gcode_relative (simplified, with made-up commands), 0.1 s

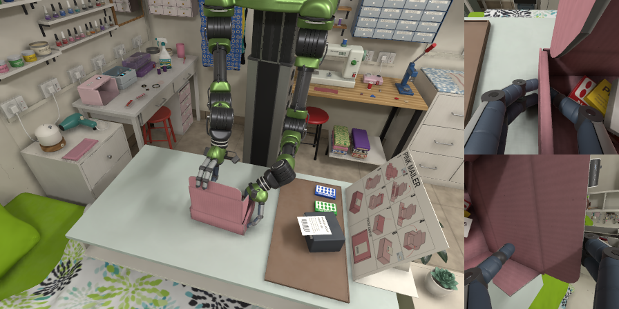R 758 83 514, 81 7 -58, 58 6 81, 76, tips 0 -47 145, 12 46 146, -12 46 147. L 708 221 335, 73 1 -69, 1 -100 0, 4, tips 0 11 144, 12 -11 145, -12 -9 145. Base. Camera 1283 421 1156, -70 -33 -63, -43 90 2

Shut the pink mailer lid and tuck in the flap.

T1 G91 G1 X-2.2 Y-0.2 Z-1.1 A0.7 B-5.2 C-0.2 S76.9
T2 G91 G1 X0.1 Y-0.2 Z-0.7 A0.0 B0.0 C0.0 S0.0
